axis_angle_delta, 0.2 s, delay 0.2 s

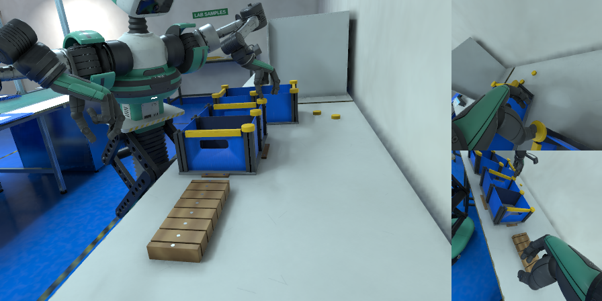R 444 -388 1008, 0 0 -100, 39 92 -1, 21, tips 15 28 125, 24 64 126, 7 65 125, -10 40 66, -21 39 60. L 398 267 958, 4 8 -100, -25 -96 -9, 43, tips 14 -19 123, 24 -77 125, 6 -77 126, -10 -40 66, -21 -39 60. Base. Camera 1079 -660 1184, -66 66 -35, 73 68 -10

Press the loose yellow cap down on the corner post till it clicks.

right position: 0.2 0.1 0.0; rotation: -0.56 0.83 0.05 0.2; gripper: 2.2; thumb: 0.0 0.0 0.0; middle: 0.0 -0.1 0.0; ring: 0.0 0.0 0.0; little: 0.0 0.0 0.0
left position: 0.2 0.8 0.5; rotation: 0.39 0.56 -0.73 0.7; gripper: 4.7; thumb: 0.2 0.5 0.2; index: 0.0 0.1 0.0; middle: 0.0 0.0 0.0; ring: 0.0 0.0 -0.1; little: 0.1 0.0 -0.1
base: 0.0 0.0 0.0
